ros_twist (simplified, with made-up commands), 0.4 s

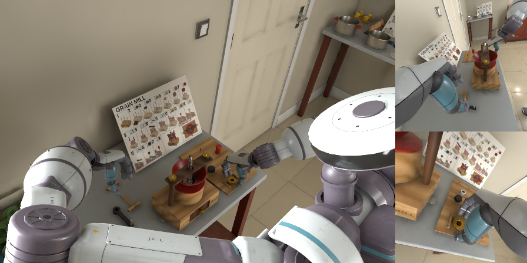R 538 -314 802, 0 -1 -100, 98 -18 0, 48, tips 21 24 153, 33 92 155, 9 92 154. L 678 161 1004, -27 -14 -95, -47 89 0, 56, tips 21 -20 153, 30 -97 155, 5 -96 155. Base. Camera -22 675 1992, 47 -59 -65, -72 -69 11

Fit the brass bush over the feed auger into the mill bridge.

right_twist: {linear: {x: -0.001, y: -0.001, z: -0.027}, angular: {x: 0.00, y: 0.00, z: 0.00}}
right_gripper: {position: 0.049}
right_thumb: {thumb_x: 0.000, thumb_y: 0.000, thumb_z: 0.000}
right_index: {index_x: 0.000, index_y: 0.000, index_z: 0.000}
right_middle: {middle_x: 0.000, middle_y: 0.000, middle_z: 0.000}
left_twist: {linear: {x: 0.000, y: 0.000, z: 0.000}, angular: {x: 0.00, y: 0.00, z: 0.00}}
left_gripper: {position: 0.056}
left_thumb: {thumb_x: 0.000, thumb_y: 0.000, thumb_z: 0.000}
left_index: {index_x: 0.000, index_y: 0.000, index_z: 0.000}
left_middle: {middle_x: 0.000, middle_y: 0.000, middle_z: 0.000}
cmd_vel: {linear: {x: 0.000, y: 0.000}, angular: {z: 0.000}}
